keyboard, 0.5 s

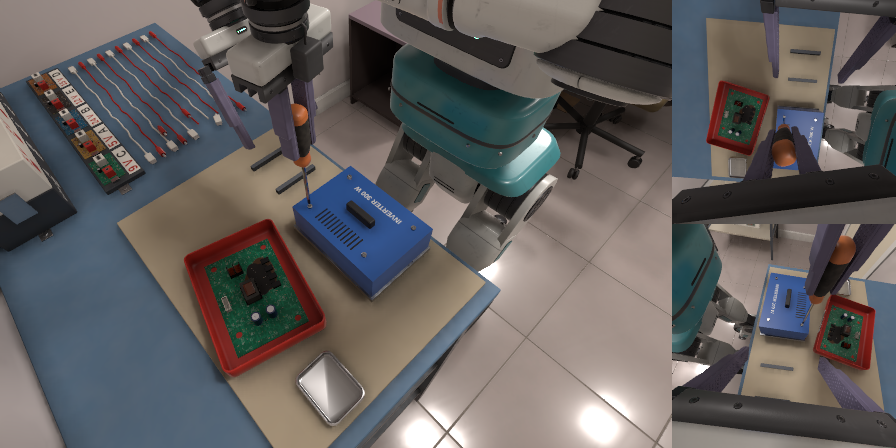R -120 442 527, 34 87 -37, -74 0 -67, 127. L -73 382 410, -1 100 0, 57 0 82, 29. Base. Camera 614, -4 82 57, 100 5 0

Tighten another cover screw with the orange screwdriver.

L> f1 q60 x29
